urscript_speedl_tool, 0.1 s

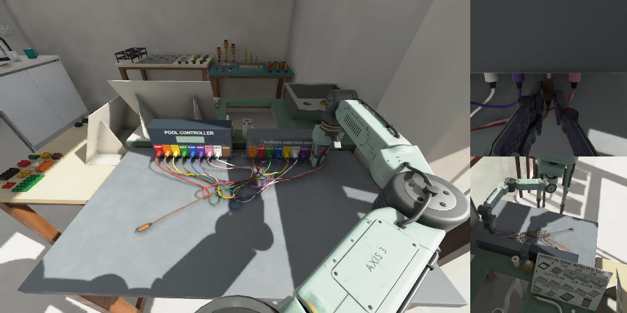R 326 463 546, 0 100 3, 100 0 -3, 13. Base. Camera 516, 0 63 77, 100 0 0

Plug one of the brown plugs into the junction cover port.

speedl(in_tool([0.000, 0.000, 0.000, 0.00, 0.00, 0.00]), a=5)
rq_move(255)
set_base([0.000, 0.000, 0.00])
